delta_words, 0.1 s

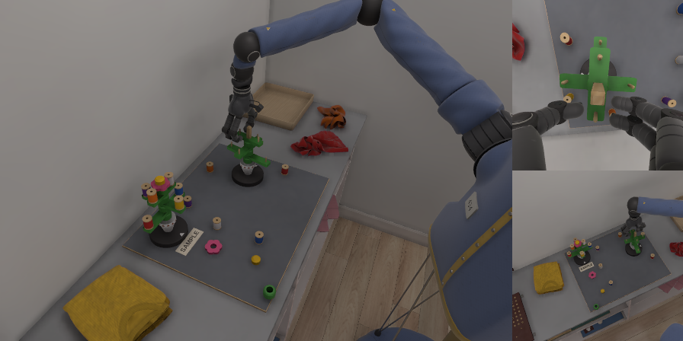R -23 787 1130, 1 100 1, -57 1 -82, 39, tips 0 -32 159, 15 29 160, -15 29 160. Base. Camera 987, 3 65 76, 100 -4 0

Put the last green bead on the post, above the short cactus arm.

R right 0 open 6t500497500i500504500m500504500 B500500500
